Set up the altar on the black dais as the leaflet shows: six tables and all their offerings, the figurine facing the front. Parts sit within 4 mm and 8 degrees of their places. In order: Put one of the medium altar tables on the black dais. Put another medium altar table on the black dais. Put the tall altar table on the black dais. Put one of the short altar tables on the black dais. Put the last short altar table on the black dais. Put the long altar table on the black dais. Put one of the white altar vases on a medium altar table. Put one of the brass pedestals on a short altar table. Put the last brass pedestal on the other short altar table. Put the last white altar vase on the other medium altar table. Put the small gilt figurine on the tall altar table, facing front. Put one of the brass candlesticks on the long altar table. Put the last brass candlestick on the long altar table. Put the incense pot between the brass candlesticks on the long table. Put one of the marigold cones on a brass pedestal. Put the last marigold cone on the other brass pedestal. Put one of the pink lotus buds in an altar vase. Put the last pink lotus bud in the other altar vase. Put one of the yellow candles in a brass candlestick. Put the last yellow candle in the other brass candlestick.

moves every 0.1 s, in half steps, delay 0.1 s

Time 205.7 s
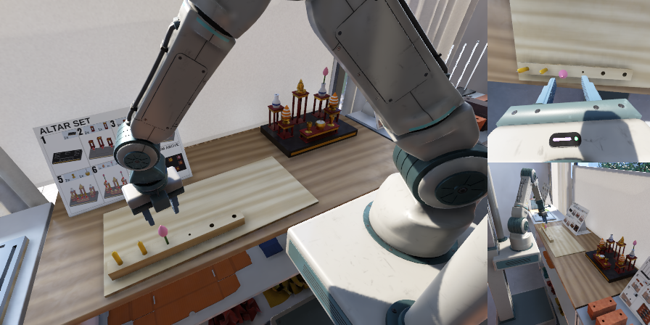C537 R445613346490598517583499556050e515494335

R497514500
hold
hold
hold
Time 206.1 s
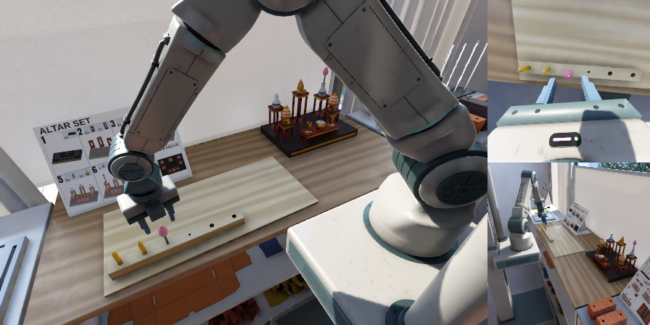C537 R444616344490598517582498557050e512496334

hold
R499516504499500501497
R497532506499500501496
R496550510
R494552509500500500497
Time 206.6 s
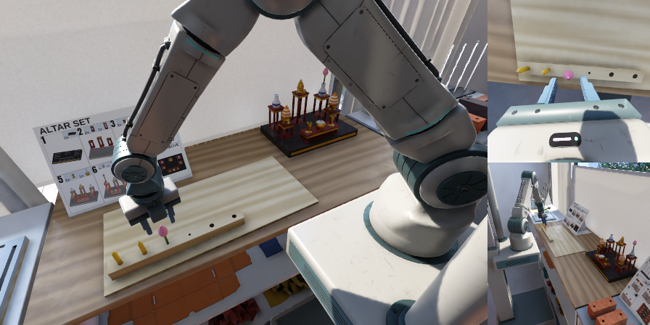C537 R444619345490598516582499557046e511498335

R496544507
R496530504501500501497
R499514501
R500506500500500500497
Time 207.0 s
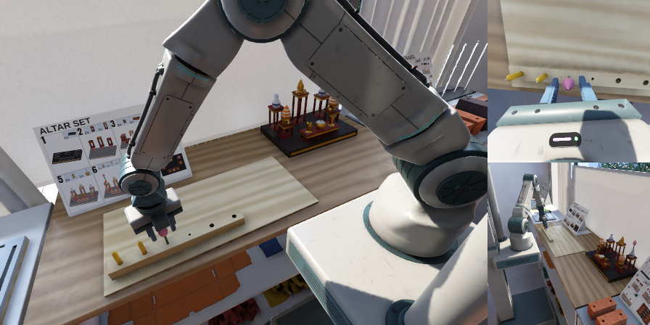C537 R442628346490598516582499557040e506503335

hold
R501500501500500500497
hold
R500498500500500500497
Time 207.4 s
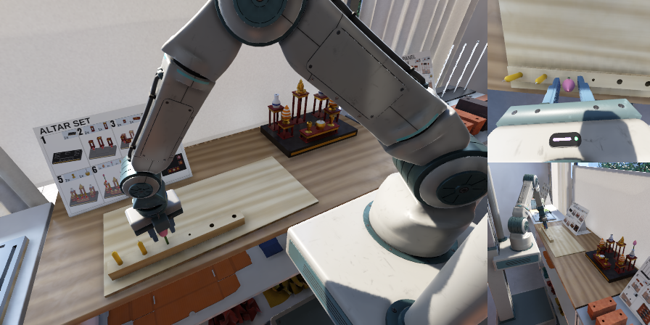C537 R442629346490598516582499557034e505503335

hold
R500500500500500500497
hold
R501500499500500500497
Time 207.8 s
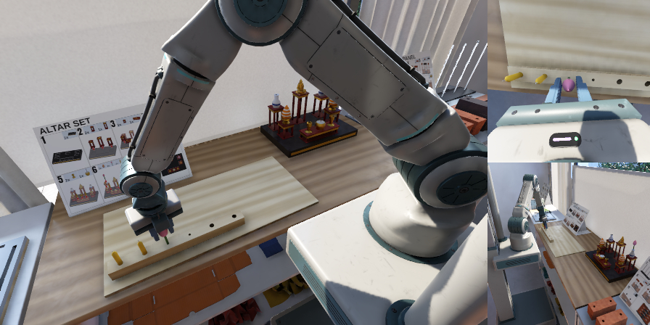C537 R442628346490598516582499557028e505503335

hold
R501500501500500500497
hold
hold
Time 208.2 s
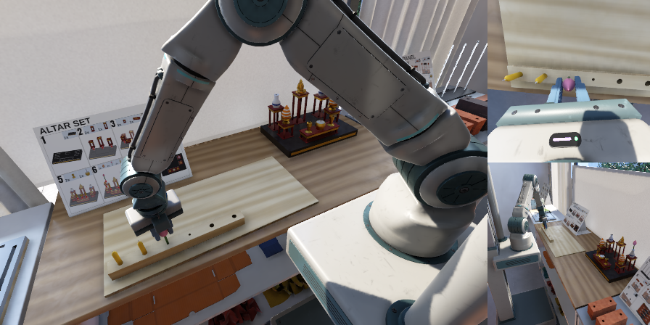C537 R442628346490598516582499557023e505503334

hold
R500484500
R500468500
R500454500
R503452503
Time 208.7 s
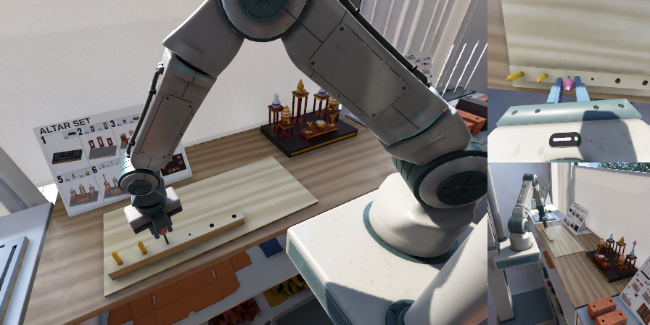C537 R442626346490598516582499557023e507502335

R509452517
R520452534
R533454560
R545456580
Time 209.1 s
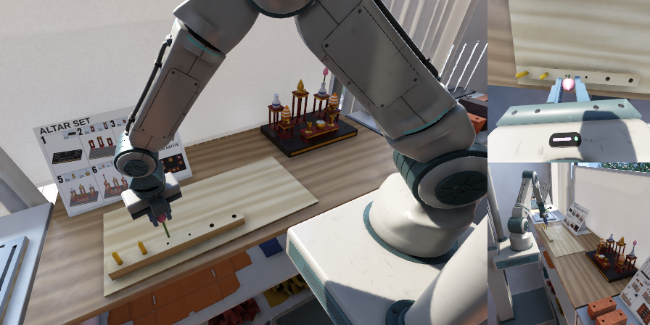C537 R444616350489598517582499557023e513496337

R555462596
R558466598
R556470600
R555470598
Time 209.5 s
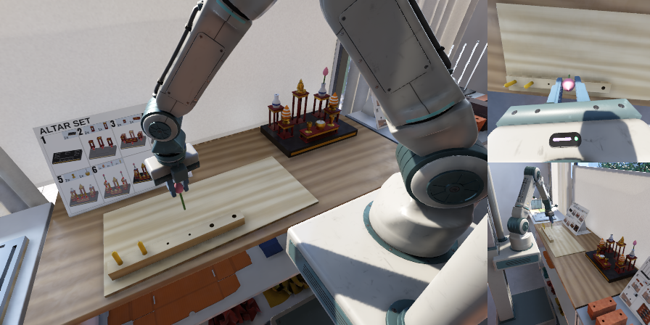C537 R454608367489598516582499557023e523489345

R556472600
R556470600
R558470598
R556470597
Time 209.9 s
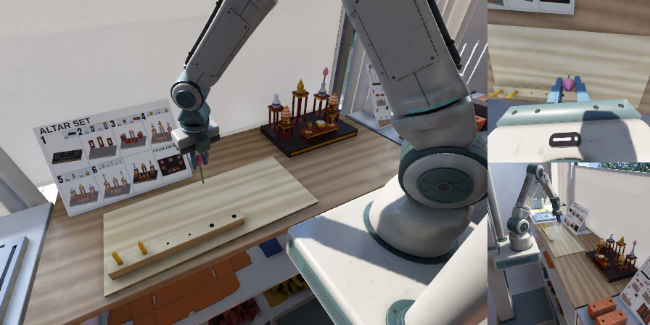C537 R465602387489598516582500557023e533485354

R558472598
R556472600
R556472600
R555470598
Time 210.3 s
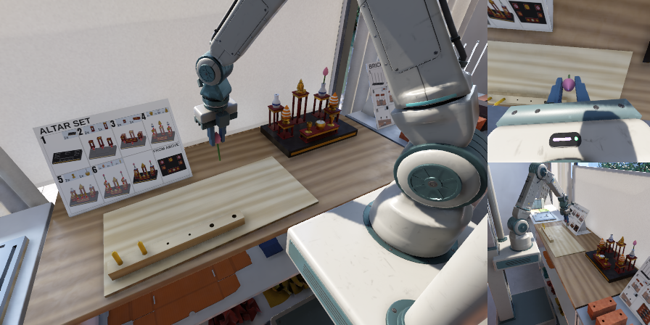C537 R477596407489598516582500557023e541483361

R558470598
R558470598
R558470598
R555470598e533510541
